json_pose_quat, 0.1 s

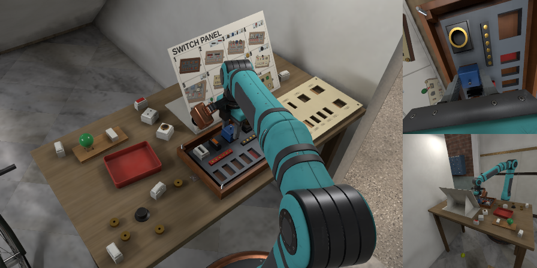R 397 -305 892, 0 0 -100, -98 22 0, 43. Base. Camera -13 387 1710, 42 -55 -72, -78 -62 2
{"arm": {"position": [0.397, -0.305, 0.892], "rotation": [0.001, -0.624, 0.782, 0.000], "gripper": 0.043}, "base": [0.000, 0.000, 0.000]}

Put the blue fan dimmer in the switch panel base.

{"arm": {"position": [0.396, -0.305, 0.887], "gripper": 0.033}}
